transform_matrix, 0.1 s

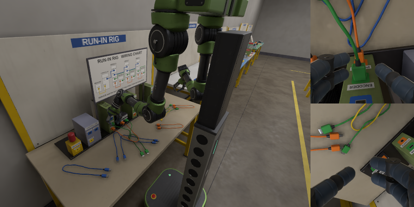R 352 -450 226, 40 8 -91, 58 75 32, 19, tips 0 -18 144, 12 18 146, -12 18 146. L 519 194 126, 12 0 -99, 21 98 3, 32, tips 0 25 145, 12 -24 146, -12 -24 146. Base. Camera -258 770 843, 50 -71 -50, -80 -60 5
right matrix: -0.713 0.576 0.400 0.352 0.652 0.754 0.079 -0.450 -0.256 0.317 -0.913 0.226; gripper: 0.019; thumb: 0.000 -0.018 0.144; index: 0.012 0.018 0.146; middle: -0.012 0.018 0.146
left matrix: -0.970 0.214 0.116 0.519 0.216 0.976 0.005 0.194 -0.112 0.030 -0.993 0.126; gripper: 0.032; thumb: 0.000 0.025 0.145; index: 0.012 -0.024 0.146; middle: -0.012 -0.024 0.146
base: 0.000 0.000 0.000

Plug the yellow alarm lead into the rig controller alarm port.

right matrix: -0.432 0.810 0.396 0.366 0.896 0.437 0.085 -0.449 -0.105 0.392 -0.914 0.191; gripper: 0.023; thumb: 0.000 -0.020 0.146; index: 0.012 0.019 0.147; middle: -0.012 0.019 0.147
left matrix: -0.978 0.145 0.149 0.480 0.146 0.989 -0.003 0.235 -0.148 0.019 -0.989 0.153; thumb: 0.000 0.026 0.145; middle: -0.012 -0.025 0.146
